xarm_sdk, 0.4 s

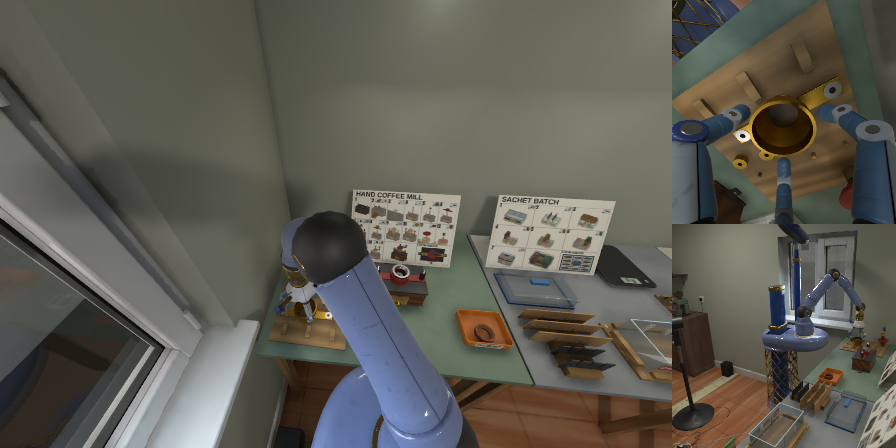R 414 257 64, -1 -1 -100, 91 42 -1, 86, tips 0 -51 147, 44 26 146, -45 26 147. Base. Head 0 42. Camera 24 151 783, 74 0 -67, 0 -100 0
arm.set_servo_cartesian([414.2, 256.5, 63.9, -179.5, 0.3, 114.7])
arm.set_gripper_position(516)
arm.move_thumb(0.0, -50.7, 146.5)
arm.move_index(43.9, 25.7, 146.3)
arm.move_middle(-44.9, 26.0, 146.7)
base.move(0.0, 0.0, 0.0)
head.move(0.0, 41.9)

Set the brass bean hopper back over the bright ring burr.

arm.set_servo_cartesian([414.3, 256.6, 52.6, -179.6, 0.2, 114.6])
arm.set_gripper_position(427)
arm.move_thumb(0.0, -45.7, 146.5)
arm.move_index(36.8, 21.2, 146.3)
arm.move_middle(-38.0, 21.6, 146.7)
base.move(-0.2, 0.0, 0.0)
head.move(-0.1, 41.8)
